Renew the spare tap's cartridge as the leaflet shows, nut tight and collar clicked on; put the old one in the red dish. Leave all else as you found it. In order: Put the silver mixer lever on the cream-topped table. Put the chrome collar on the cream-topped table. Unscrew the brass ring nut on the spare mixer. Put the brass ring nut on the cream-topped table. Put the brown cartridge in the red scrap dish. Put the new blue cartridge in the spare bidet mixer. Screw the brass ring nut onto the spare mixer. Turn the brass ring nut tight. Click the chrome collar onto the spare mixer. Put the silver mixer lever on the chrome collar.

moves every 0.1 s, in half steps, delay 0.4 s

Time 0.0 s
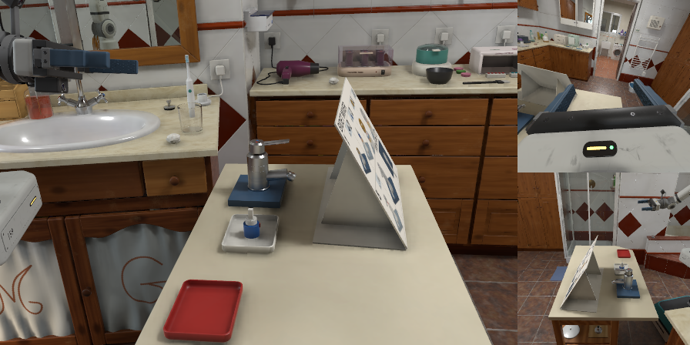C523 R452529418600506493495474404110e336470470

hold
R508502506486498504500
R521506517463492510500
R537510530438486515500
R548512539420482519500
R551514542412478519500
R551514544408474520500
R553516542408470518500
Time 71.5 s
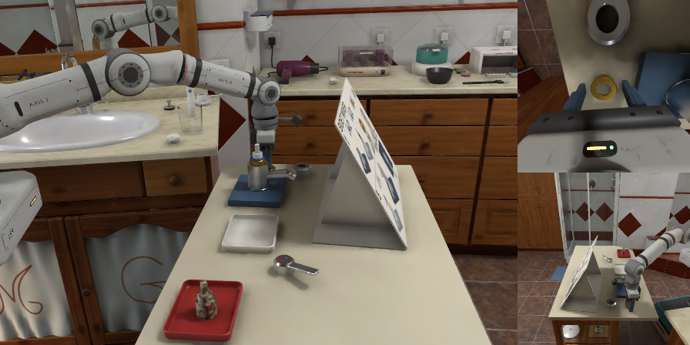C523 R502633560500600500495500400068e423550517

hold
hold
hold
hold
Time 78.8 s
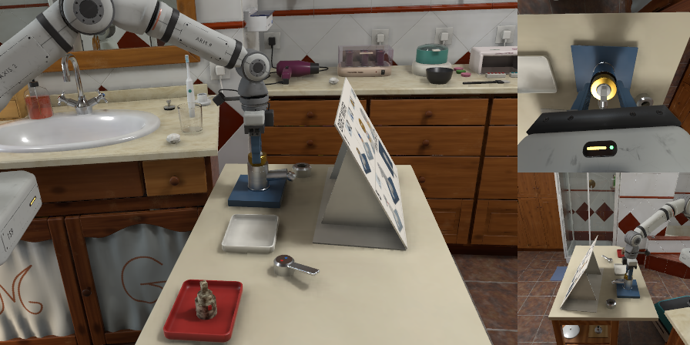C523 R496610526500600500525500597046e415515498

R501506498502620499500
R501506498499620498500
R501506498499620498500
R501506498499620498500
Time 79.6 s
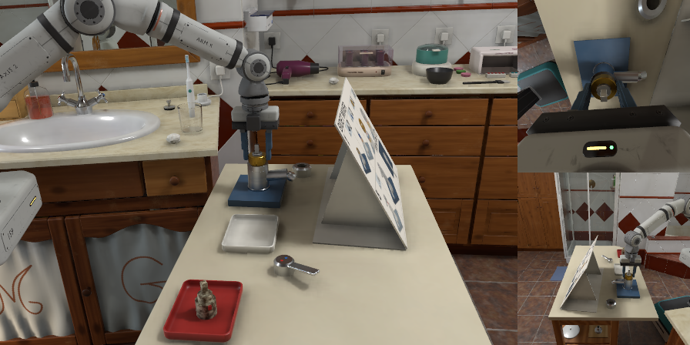C523 R496610526500600500594500467046e416515498

hold
hold
R500500500500500500500
hold
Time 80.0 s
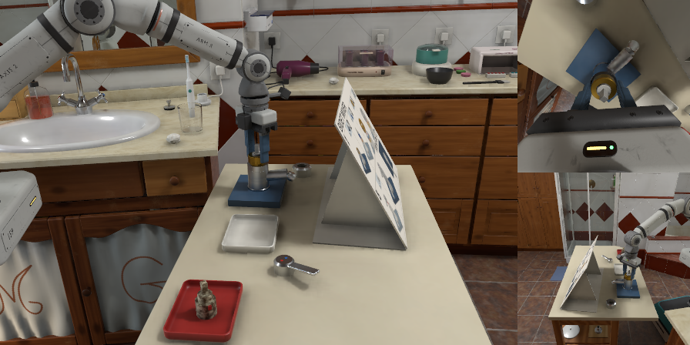C523 R496610526500600500556500417046e415514497

hold
hold
R500500500500500500510
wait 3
R500500500500484500500
R499504498498442501500
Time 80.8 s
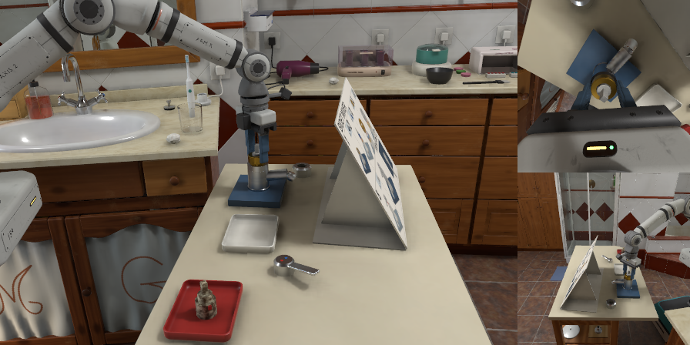C523 R496610526500600500556500417050e415514497

R499506498498402501500
R499504498500384500500
R500500500500382500500
R500498500500382500500
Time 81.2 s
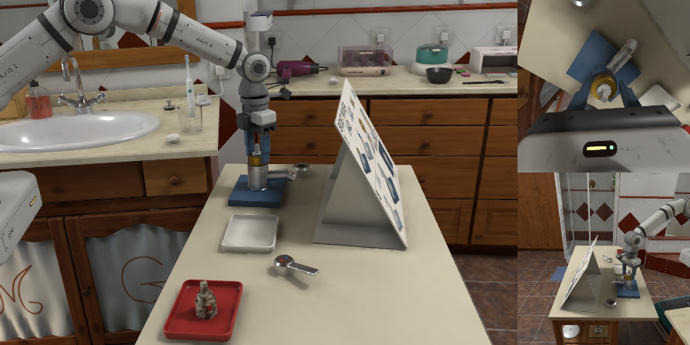C523 R496610526500600500562500421056e416515498

R498498501500380500500
R498498501500380500500
R500498500500380500500
R500498500500382500500
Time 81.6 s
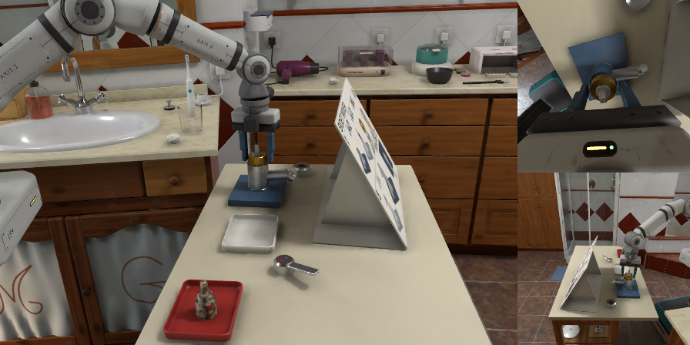C523 R496611525500600500599500489056e416515498

R500500500498382501500
R500498500498382501500
R500498500500380500500
R500498500501380502500
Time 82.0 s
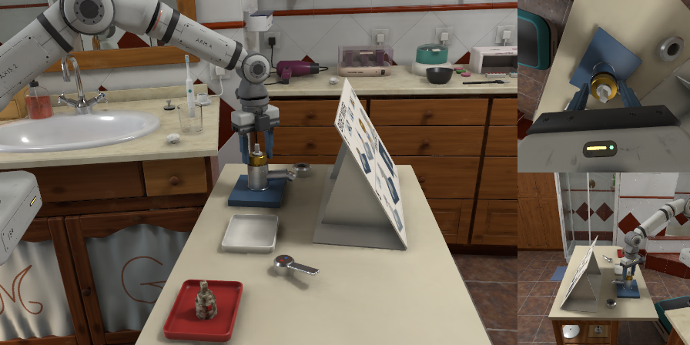C523 R496611526500600500568500573056e415515497

R499500498500382500500
R500500500500382500500
R498500501500382500500
R500498500498380501500
